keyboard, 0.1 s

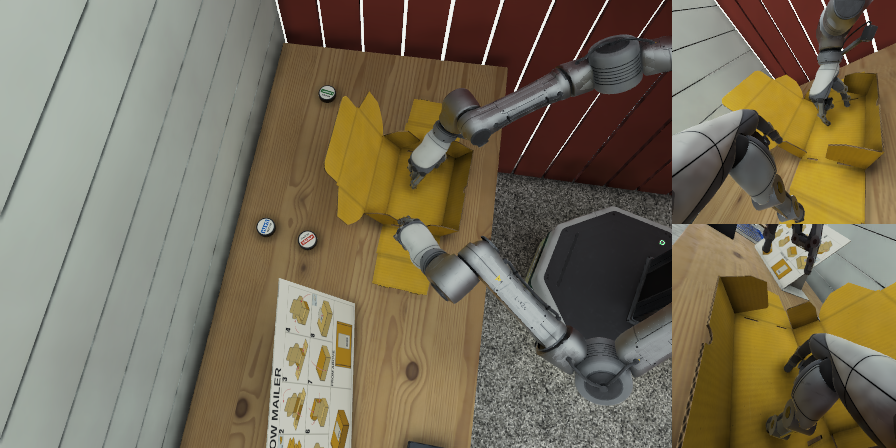R 147 1370 614, 0 100 0, -76 0 -65, 48, tips 11 7 134, 16 94 135, 7 47 80, -11 43 71. L 95 1255 393, -11 98 19, 49 22 -85, 64, tips 10 4 134, 16 -106 136, 7 -47 81, -11 -43 71. Base. Camera 1388, -7 94 33, 100 7 0

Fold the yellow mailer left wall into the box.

R> x15 L> a1 f1 s7 e1 x6 index 0 2 1
